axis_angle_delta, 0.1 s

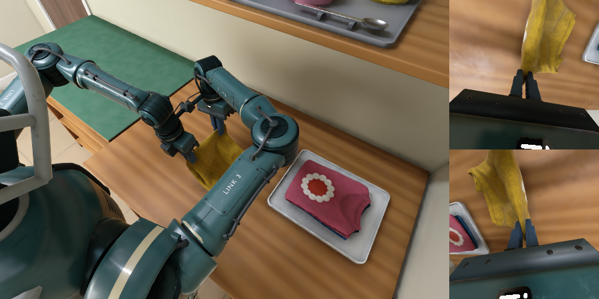R 505 -126 910, -13 -17 -98, 25 95 -20, 8. L 370 -92 910, 11 -23 -97, -25 -95 19, 8. Base. Camera 49 -345 1492, 54 24 -81, 39 -92 -1

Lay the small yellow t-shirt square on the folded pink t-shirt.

right position: -0.2 -1.0 1.8; rotation: 1.00 -0.01 -0.02 1.6; gripper: 0.5
left position: -0.2 -0.9 1.8; rotation: 1.00 0.06 0.02 1.6; gripper: 0.6
